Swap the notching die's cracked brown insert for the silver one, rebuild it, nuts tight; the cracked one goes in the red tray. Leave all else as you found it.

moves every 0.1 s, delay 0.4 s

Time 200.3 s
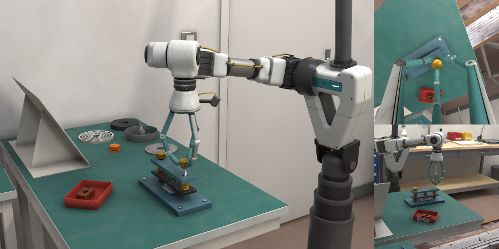C517 R498618547499600500451499413026t500482699i517510699m483511699e510565633

R503507500
R502509500
R502509500
R502508500
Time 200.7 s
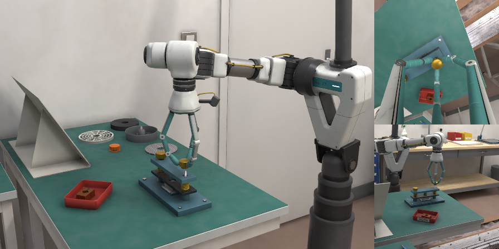C517 R498619547500600500451500413026t500482699i517510699m483511699e509565633

R502506500
hold
hold
hold
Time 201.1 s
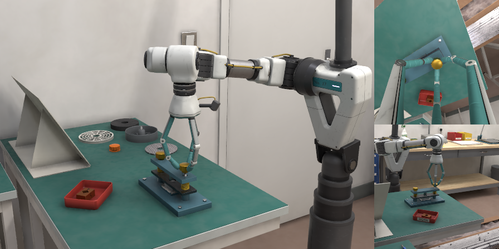C517 R498622547500600500451500413026t500482699i517510699m483511699e509567634

R502500499
hold
hold
R502501499
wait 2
R502501499500508500500
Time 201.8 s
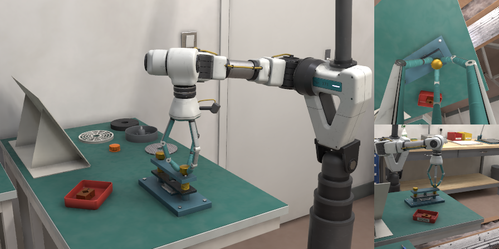C517 R498623547500600500451500413026t500482699i517510699m483511699e509568634

R502501499500518500500
R502501499500536500500
R502501499500553500500
R502501499500565500500
R502501499500571500500
R502501499500573500500
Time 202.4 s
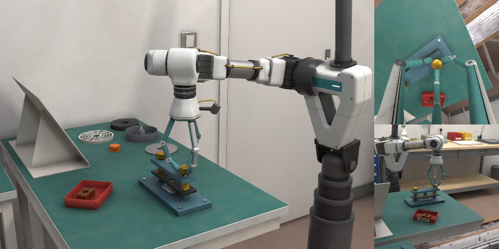C517 R498623547500600500442500418026t500482699i517509699m483511699e509568634

R502501499500574500500
R502501499500574500500
R502501500500574500500
R502501500500574500500
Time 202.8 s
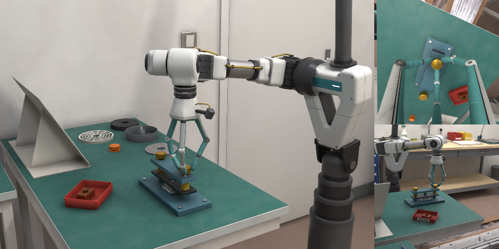C517 R498623546500600500404500473026t500482699i517510699m483511699e509568634

R502501500500574500500
R502501500500574500500t500513496i479489492m520487492
R502501500500574500500
R502501500500574499500
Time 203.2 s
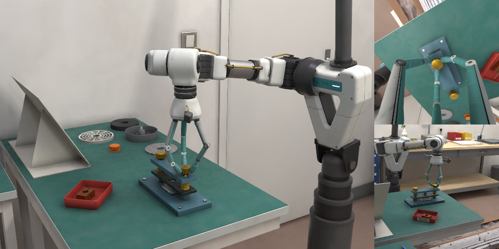C517 R498623546500600500414500550026t500482699i517509699m483511699e509567633

R502501500500574499500
R502501500500574500500
R502501500500574500500t500514496i478490492m518487492
R502501500500574500500
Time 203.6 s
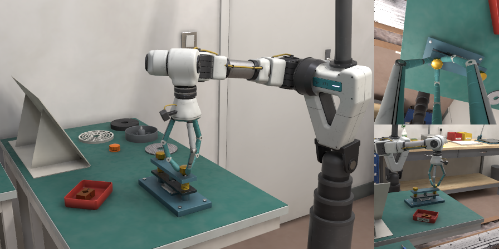C517 R498624546500600500476500597026t500482699i518509699m484511698e509567633

R502501500500574500500
R502501500500574500500
R503501500500574499500
R503501500500574499500e500498500
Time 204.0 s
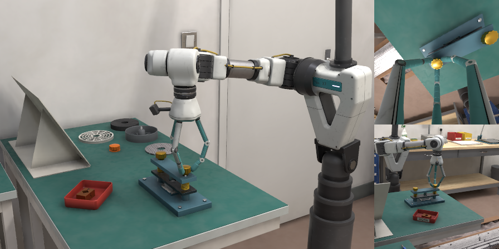C517 R498624546500600500544500590026t500481699i518509699m484511698e509567633

R503501500500574499500i477491492m518488493
R502500499500574500500
R503501499500574500500
R502501499500574500500
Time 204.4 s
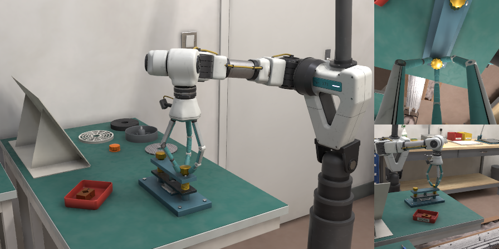C517 R498624546500600500598500521026t500481699i517509699m484510698e509567634

R502501499500574499500
R502501499500574499500i479490492
R502501499500570500500
R502501499500552500500
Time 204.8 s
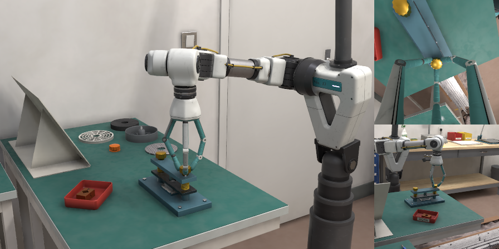C517 R498624547500600500583500444026t500481699i517509698m483509698e509566634

hold
hold
Ri481490493m521490493
hold
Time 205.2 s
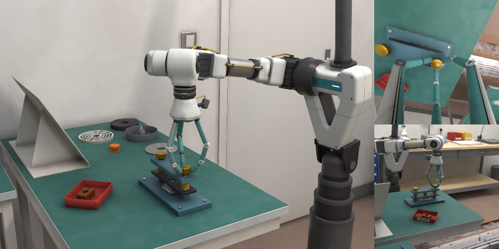C517 R498624547500600500520500402026t500481699i516509698m483509698e509566634

hold
R501499500
hold
hold
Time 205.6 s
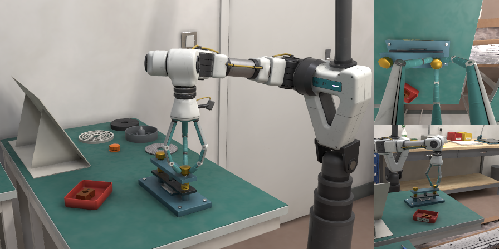C517 R498624546500600500503500400026t500481699i516509698m483509698e509565634

R502499499i481489492
R502499500
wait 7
R502500499500497500500t500512497i485490494m517492494
R502501499500493500500t500505499i494496498m507497498
R502501499500483500500t500499500i501500500m499500500
R502501499500472500500t500499500i501501500m499501500
R502501499500456500500t500499500i502501500m499502500
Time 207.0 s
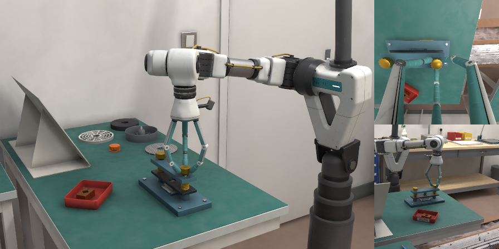C517 R498624547500600500502500400026t500481699i516509698m483510699e509565634

R501500499500443501500t500498500i502501500m499502500
R501499500500434501500t500497500i503501500m497502500
R501498500500430501500t500497499i502501500m498501500
R501499500500428500500i502501500
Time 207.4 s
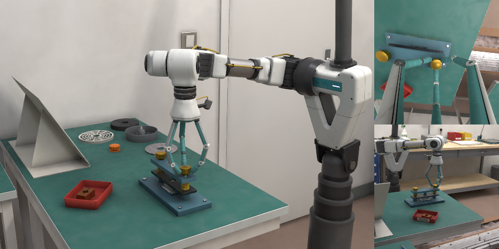C517 R498624546500600500522500402030t500479699i517510698m480510699e509566634

R502499500500428500500t500499500i502501500
R502499500500427500500t500499501i502501501m499501501
R502498500500427500500
R501498500500427501500
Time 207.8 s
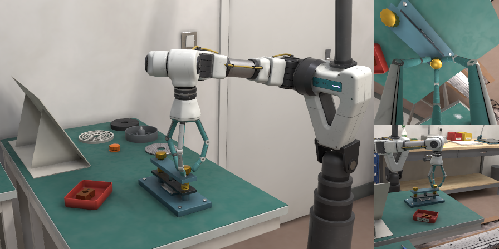C517 R498624546500600500580500440036t500475699i520512699m478512699e509566634

R501498500500428501500
R501499500500428501500
R502499500500428500500
R501499500500427500500
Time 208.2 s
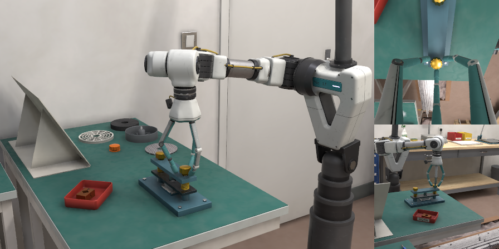C517 R498624546500600500599500515040t500474700i522513699m477513700e509567634

R501499500500427500500
R501498500500427501500
R502498500500427501500
R502498500500427501500
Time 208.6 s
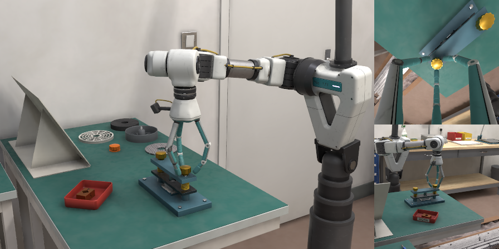C517 R498624546500600500559500581040t500474700i522513699m477513700e509567634

R502499500500428500500
R501499500500428500500
R501499500500428500500
R502498500500427500500
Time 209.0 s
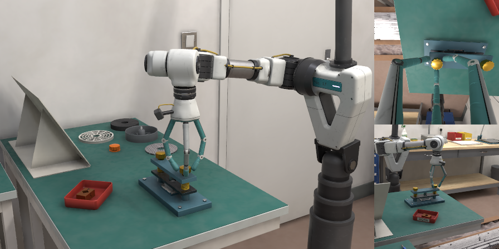C517 R498624546500600500483500599040t500474700i522513699m477513700e509567634

R502498500500427500500
R502499500500427500500
R501499499500427501500
R501499499500428501500
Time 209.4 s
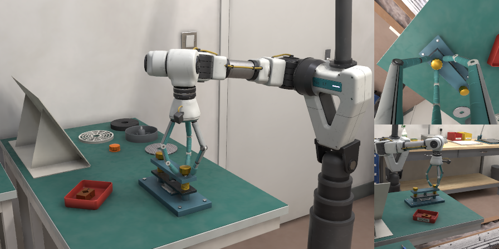C517 R498624546500600500418500557040t500474700i522513699m477513700e509567634

R502498500500428501500
R502498500500428500500
R501499500500431500500
R501499500500449500500
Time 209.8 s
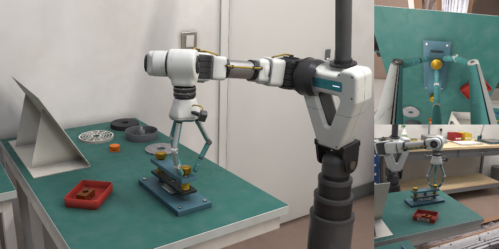C517 R498624546500600500402500481040t500474700i522513699m477513700e509568634

hold
hold
hold
hold
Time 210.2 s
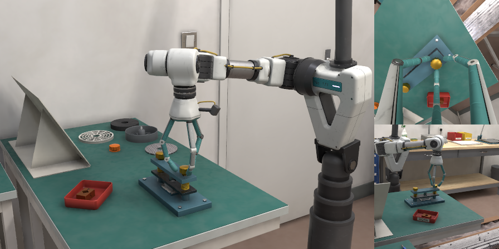C517 R498624546500600499443500418040t500474700i522513699m477513700e509568634

hold
Rt500506500i496498500m505497500
R502499500500502500500
R502499500500504500500t500506500i496498500m505497500
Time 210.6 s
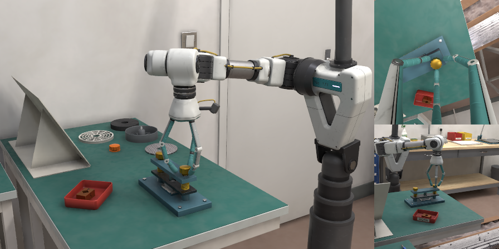C517 R498624546500600499457500410040t500474700i522513699m477513700e509568634

R502499500500508500500t500501500i496497500m505497500
R501499500500513500500i496497500m501499500
R501499499500520500500t500502499i499500500m502499499
R502499500500531500500t500509497i492497497m509494496
R502499500500541500500t500514496i486493495m515490494
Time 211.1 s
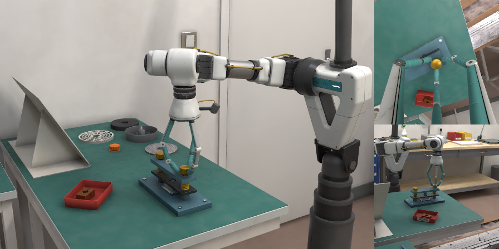C517 R498624546500600499455500411030t500479700i518511699m482511700e509568634

R502499500500554500500t500514496i485493495m515489495
R502499499500563500500m515489495
R502499499500570500500
R501499499500573500500i486492495
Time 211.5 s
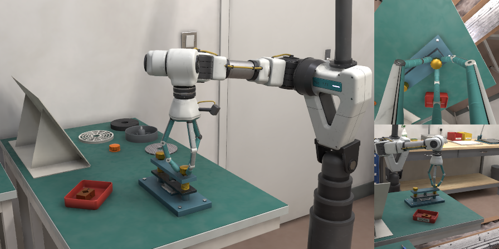C517 R498624546500600499439500421028t500479700i518509700m483511700e509568634

R501499500500575500500
R502499500500575500500
R502499500500575500500
R502499500500575500500
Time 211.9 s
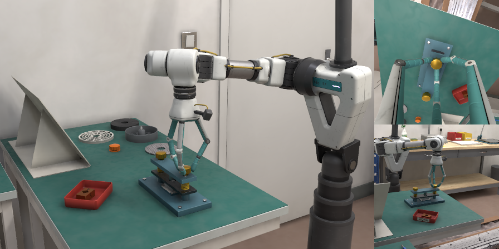C517 R498624546500600500402500482026t500480699i516510699m483510700e509568634

R502499499500575500500
R502499499500575500500
R502499499500575500500
R502499499499575500500i484491494m516487493
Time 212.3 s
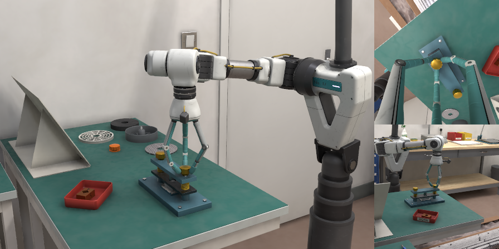C517 R498624546500600500419500559026t500480699i516510699m483511700e509568634

R502499500499575500500t500514496i482490493m518486493
R502499500499575500500t500515495i480489492m520485491
R502499499500575500500t500516495i479488492m521484491
R502499499500575500500
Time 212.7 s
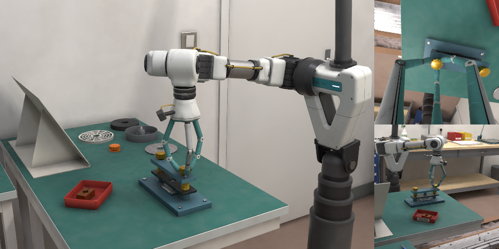C517 R498624546500600500488500599026t500481699i517510699m483511700e509567633

R502498499500575500500
R502499499500575500500e501497500
R501499499500575500500
R501499499500576500500i478490492m519485492
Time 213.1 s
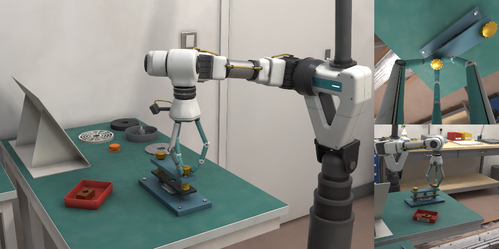C517 R498624546500600500565500576026t500481699i517510699m484511699e509568634

R501499499500576500500
R501499499499575500500
R502499499499575500500
R502499499500575500500
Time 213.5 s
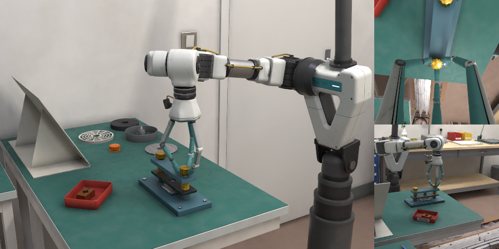C517 R498624546500600500600500505026t500481699i517509699m484510699e509567634

R501499499500575500500
R501499499500571500500
R501499499500552500500
R501499499500530500500
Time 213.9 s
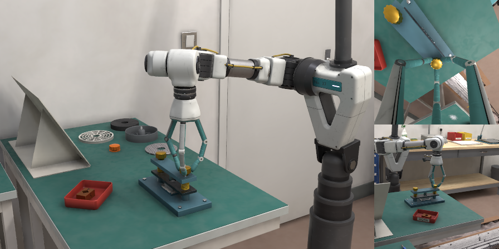C517 R498624546500600500572500430026t500481699i517510699m484510699e509566634

R501499499500513500500
hold
hold
hold
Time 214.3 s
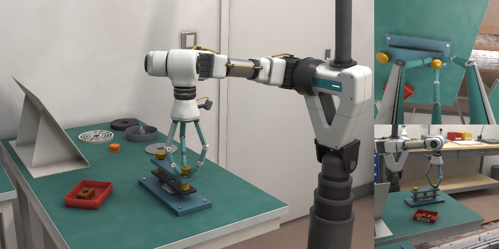C517 R498624546500600500509500400026t500480699i516510699m483509699e509566634

hold
R501499500500497500500t500509497i489494496m511493496
R501499500500492500500t500501500i500500501m501500500
R501499500500483500500t500499500i501501500m499501500
R501499500500472501500t500499500i502501500m499501500
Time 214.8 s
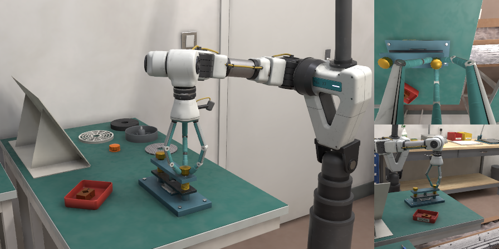C517 R498624546500600500502500400026t500480699i516510699m483509699e509566634

R501499500500456501500t500498500m499501500
R502499500500442500500t500498500i502501500m498501500
R502499500500433500500t500495500i504502500m496503500
R502499500500430500500t500497500
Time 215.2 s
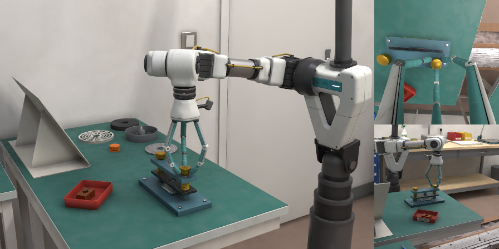C517 R498624546500600500513500401030t500478699i517511700m481510700e509566634

R502499500500428500500i503501500
R502498500500428500500
R501498500500427501500
R501498500500427501500
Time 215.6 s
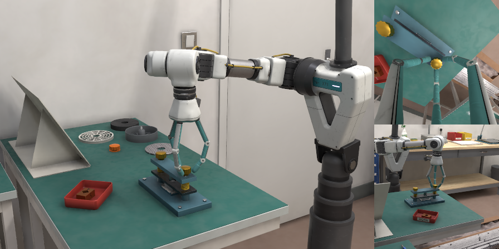C517 R498624546500600500560500420035t500475699i520512700m479511700e509566634

R501499500500427501500
R502499500500428500500
R502499500500428500500
R502499500500428500500
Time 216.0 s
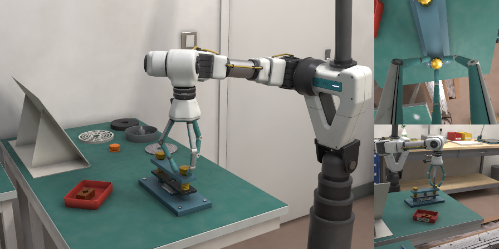C517 R498624546500600500599500486040t500474699i523513700m477513700e509567634

R501499500500427501500
R501499500500427501500
R501499500500427501500
R502499500500427500500
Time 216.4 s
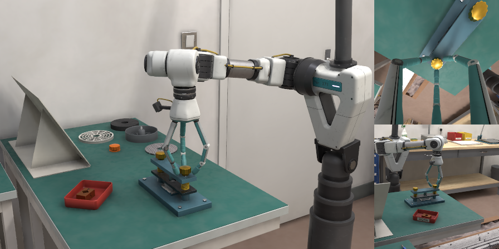C517 R498624546500600500573500568040t500474699i523513700m477513700e509567634

R502499500500427500500
R502499500500428500500
R502498500500428500500
R502498500500428500500
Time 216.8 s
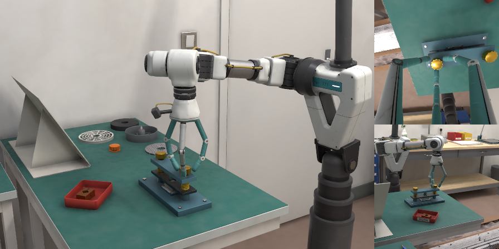C517 R498624546500600500512500599040t500474699i523513700m477513700e509567634

R501498500500427500500
R501499500500427501500
R501499500500427501500
R502499500500427501500
